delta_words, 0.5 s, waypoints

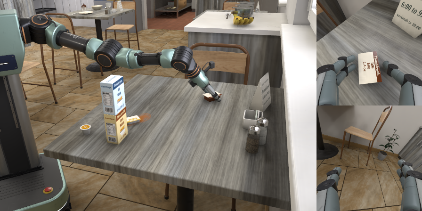R -813 661 752, 78 34 -53, -40 -38 -83, 126, tips 0 -75 146, 12 74 147, -12 74 147. L 215 481 1113, 58 75 32, 33 14 -93, 62, tips 0 40 145, 12 -39 146, -12 -39 147. Camera 1252, -1 43 90, 100 3 0

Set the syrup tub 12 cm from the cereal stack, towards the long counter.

R right 0 tipaway 0 L right 0 close 30t500484500i500516500m500516500
